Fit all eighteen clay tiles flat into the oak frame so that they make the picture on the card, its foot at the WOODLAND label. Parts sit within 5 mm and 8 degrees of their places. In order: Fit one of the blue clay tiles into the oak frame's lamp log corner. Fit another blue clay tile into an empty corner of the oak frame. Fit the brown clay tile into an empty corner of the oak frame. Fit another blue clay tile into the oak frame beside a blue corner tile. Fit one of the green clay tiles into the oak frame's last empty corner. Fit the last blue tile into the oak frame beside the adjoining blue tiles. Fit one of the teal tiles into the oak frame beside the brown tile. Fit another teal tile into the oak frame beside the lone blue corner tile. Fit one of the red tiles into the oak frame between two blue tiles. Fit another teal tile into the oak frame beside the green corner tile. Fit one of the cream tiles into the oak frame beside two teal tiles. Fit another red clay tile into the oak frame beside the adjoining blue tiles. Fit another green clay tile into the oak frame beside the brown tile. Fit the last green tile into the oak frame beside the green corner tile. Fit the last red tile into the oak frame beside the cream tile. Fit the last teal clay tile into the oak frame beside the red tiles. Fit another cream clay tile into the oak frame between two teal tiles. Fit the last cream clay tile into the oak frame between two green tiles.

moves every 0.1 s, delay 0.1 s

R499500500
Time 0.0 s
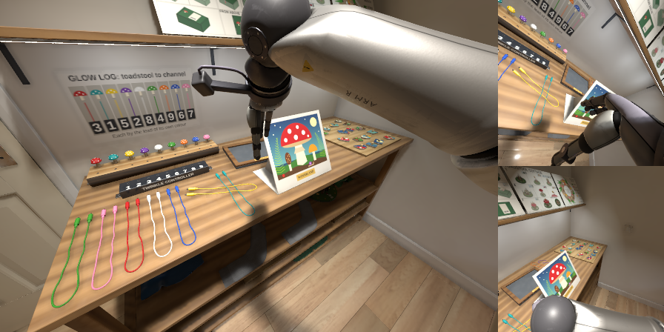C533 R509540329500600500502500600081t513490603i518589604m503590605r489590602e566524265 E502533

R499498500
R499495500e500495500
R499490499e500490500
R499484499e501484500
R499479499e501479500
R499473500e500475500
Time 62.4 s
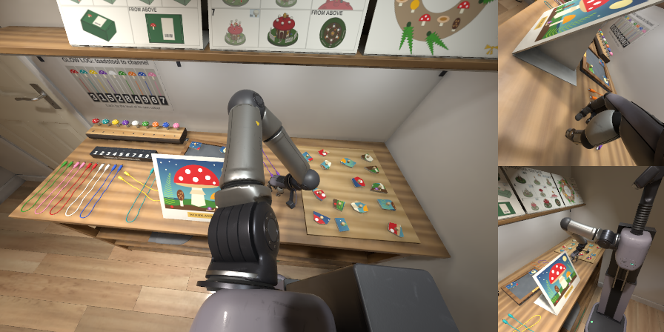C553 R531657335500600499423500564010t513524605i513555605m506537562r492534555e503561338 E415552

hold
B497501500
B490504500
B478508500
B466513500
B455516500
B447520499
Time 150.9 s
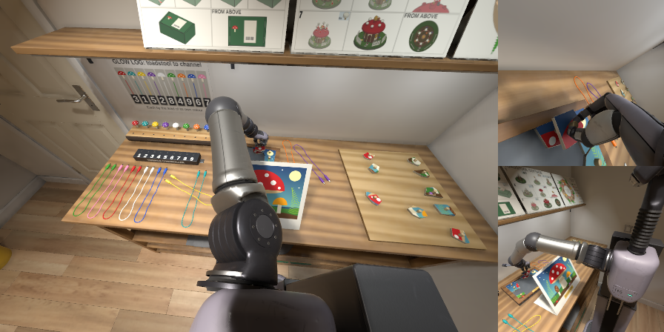C553 R519656403500600500596500527002t513528604i513548606m505537555r492536548e487565337 E415552

B528499500
B521499499
B513499499
hold
hold
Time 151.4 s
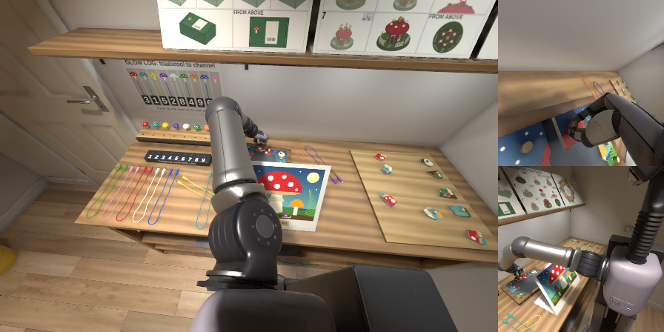C553 R519656403500600500596500527002t513528604i513548606m505537555r492536548e490565337 E415552

hold
R500503498 B500500500
R498508498499501499500
R498512498
R500512499
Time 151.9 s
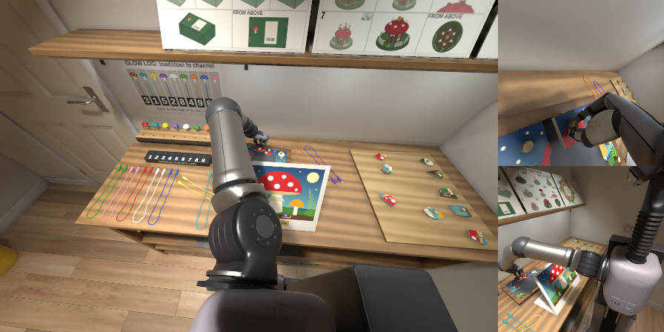C553 R519658403500600500596500527002t513528604i513548606m505537555r492536548e489567337 E415552

R500512499
R500510499
R499508500
R498505502
R498503502
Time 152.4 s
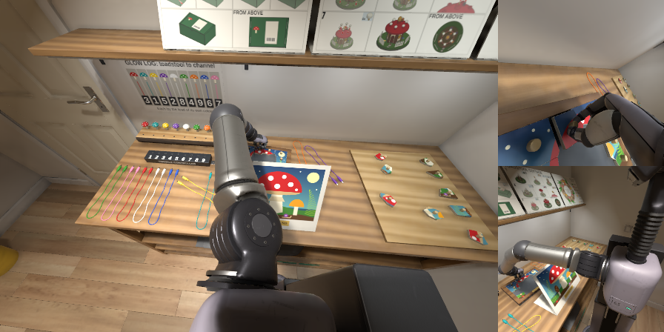C553 R519663403501600499596500526002t513528604i513548606m505537555r492536548e491571338 E415552

R499502501t500506498i501495498
R499501500501500500500t500502500i500498500
R500501500t500499500i500501500
Rt501498500i500502500
Rt501497500i500503500
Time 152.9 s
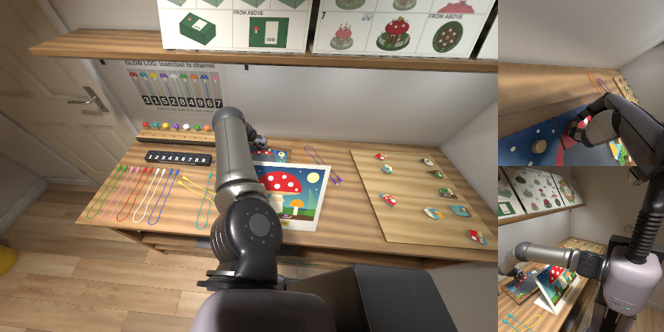C553 R518664404501600500597499526004t512526604i513549606m505537554r492536548e491573338 E415552

Rt501496500i500504500
Rt500498500i499504500
Rt500501500i499504500
Ri499504500
hold
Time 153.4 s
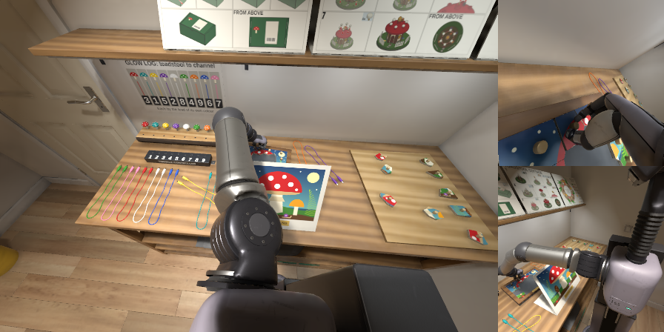C553 R518664404501600500597499526009t513523604i513552605m505537554r492536548e491573338 E415552

hold
R500500498i500499500
R501500497
Rt500501499
Ri500499500
Ri500499500
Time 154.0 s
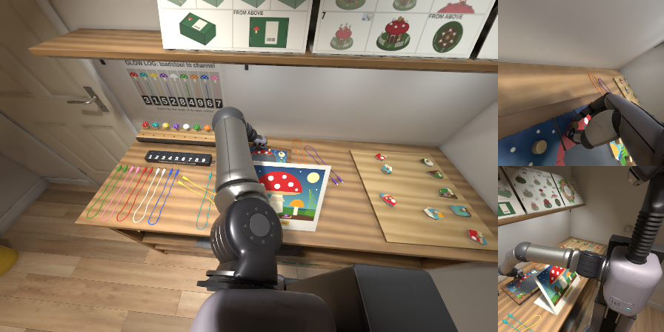C553 R519664404501600500596499526008t513525604i513553605m505537554r492536548e491573338 E415552

hold
Rt499500500
R499495499
R499487499
R502479497500499500500
R508473493i500502500m500499502r500499503
R520474486500497500500t500500501m500498503r500499504
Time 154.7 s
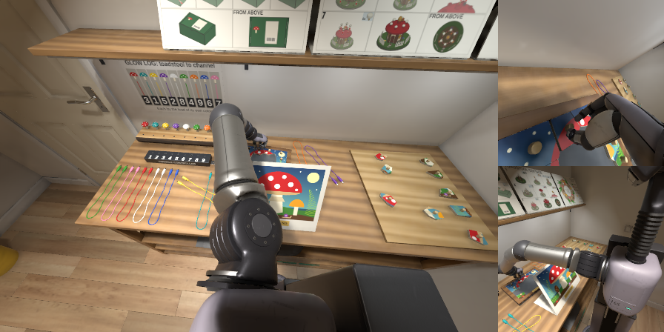C553 R519659403501600500596499527008t512524604i513553605m505537555r492535549e489568337 E415552

R535478478500495500500m500500506r500499505
R551485469500493500500r500499504
R563492461500492500500r500499503
R570496457500491500500m500500502
R572498455500490500500m500500502
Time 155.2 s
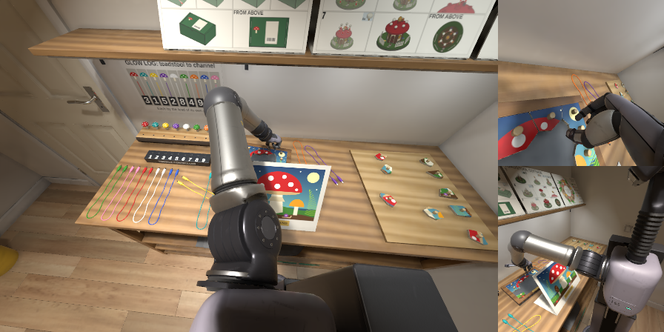C553 R540654391500600500593500536009t512524605i513555605m505536561r492534555e491557336 E415552

R572499455500490500500
R571499456500491500500
R565499460500492500500
R554499466500493500500
R538500474500495500500
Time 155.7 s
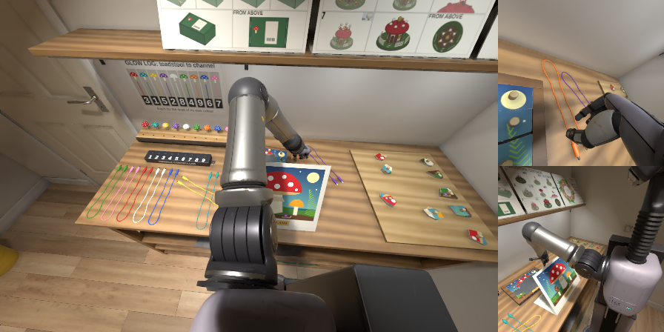C553 R567654375500600500588500548009t512524605i513555605m505536562r492534555e507553336 E415552

R522500484
R509499492
R503499497500499499500
hold
hold
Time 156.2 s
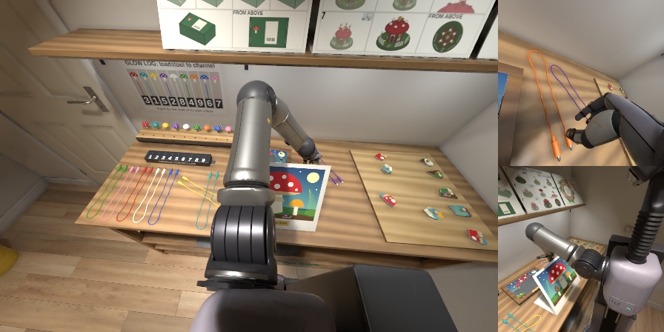C553 R574654371500600500586500551009t512524605i513555605m505536562r492534555e508555336 E415552

R499499499500500500500
hold
hold
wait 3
R498499500
hold
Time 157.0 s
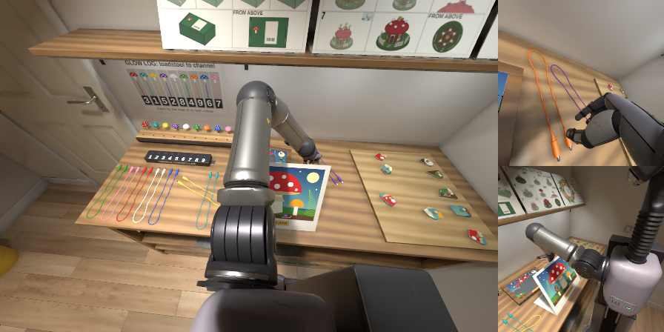C553 R574654371500600500586500551009t512524605i513555605m505536562r492534555e508555336 E415552

R498498500
hold
hold
hold
hold
B497500500
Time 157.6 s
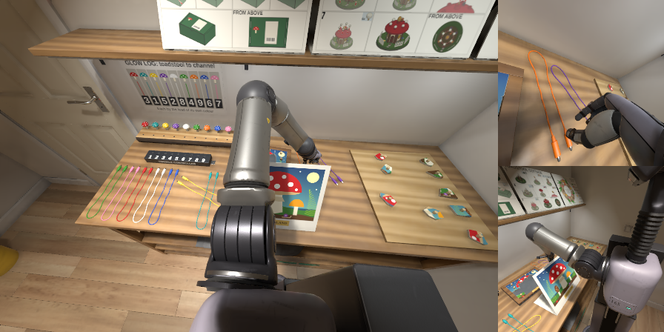C553 R573654371500600500586500551009t512524605i513555605m505536562r492534555e508555336 E415552

B491501500
B482501500
B474502500
R502500498 B467502500
B461503500
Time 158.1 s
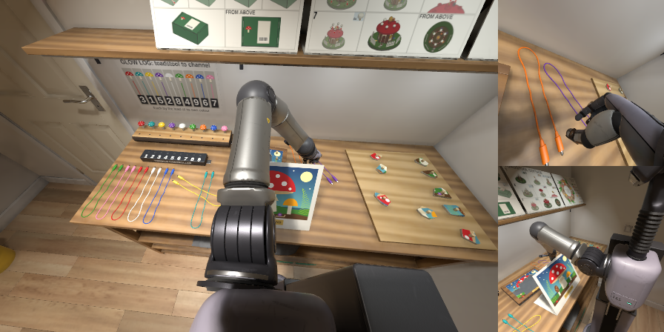C553 R573653371500600500586500551009t512524605i513555605m505536562r492534555e509555336 E415552

B454503500
B448504501
B443504501
B438505500
B434505500
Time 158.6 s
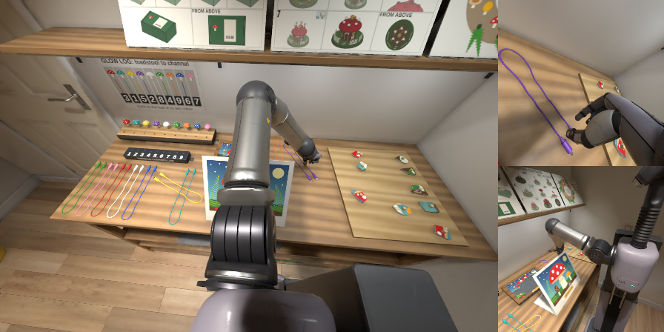C553 R573654371500600500586500551009t512524605i513555605m505536562r492534555e509555336 E415552

B430505501
B427505501
B425506500
B424506500
B423505500
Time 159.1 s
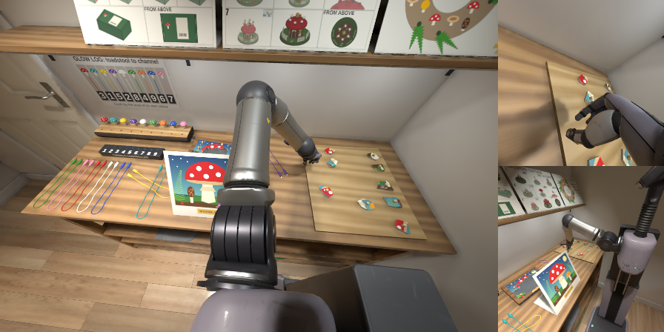C553 R573654371500600500586500551009t512524605i513555605m505536562r492534555e508555336 E415552

B423505501
B424506501
B426506500
B429505500
B432505500
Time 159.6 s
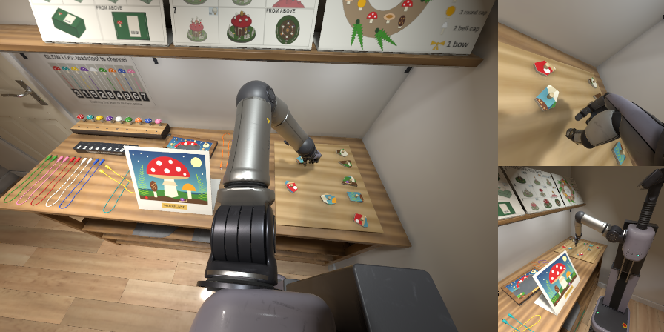C553 R573654371500600500586500551009t512524605i513555605m505536562r492534555e508555337 E415552

B435505501
B440504501
B445504501
B451503500
B457503500
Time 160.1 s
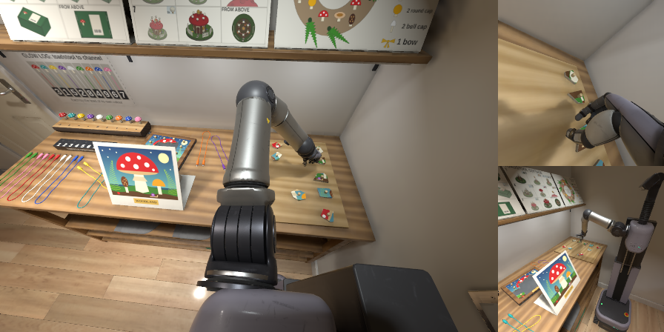C553 R573654371500600500586500551009t512524605i513555605m505536562r492534555e507555336 E415552

B464503500
B471503500
B478502500
B486501500
B493500500
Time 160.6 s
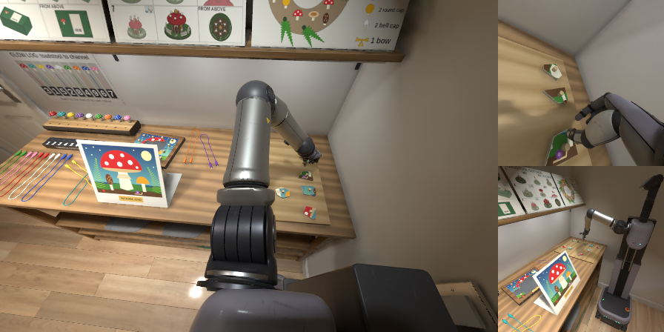C553 R573654371500600500586500551009t512524605i513555605m505536562r492534555e507555337 E415552

hold
hold
hold
hold
hold
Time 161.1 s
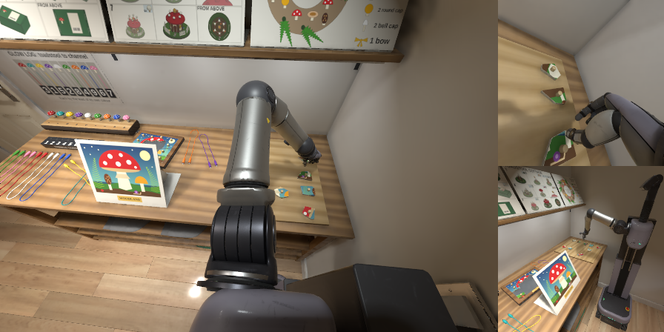C553 R573654371500600500586500551009t512524605i513555605m505536562r492534555e508555336 E415552

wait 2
R499500499
R499501498
R499502494
R498502486500499500500e489508503
R497503473500498500500e482512504
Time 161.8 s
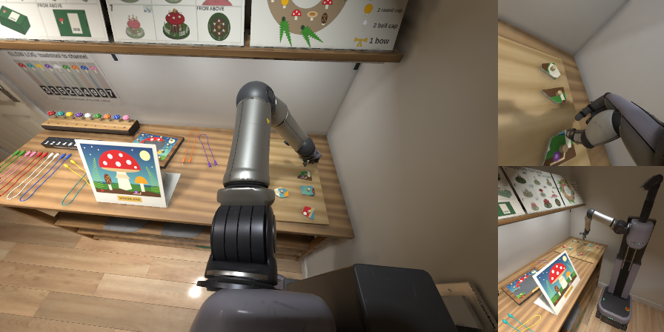C553 R573654370500600500586500551009t512524605i513555605m505536562r492534555e507556337 E415552

R497503459500497500500e480513504
R496504447500496500500
R496505441500495500500
R497507445500495500500
R498510455
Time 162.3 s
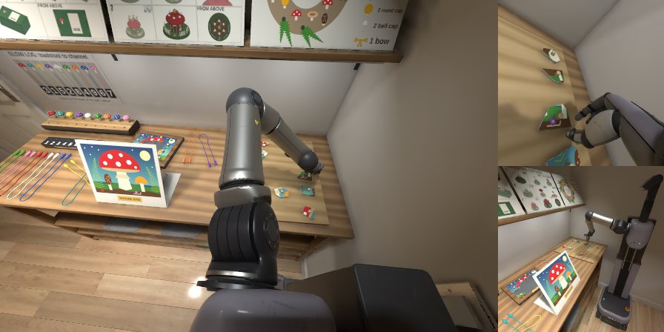C553 R572656352500600500583500555009t512524605i513555605m505536562r492534555e501561338 E415552

R498511471500498500500
R498511484
hold
R499503497
hold
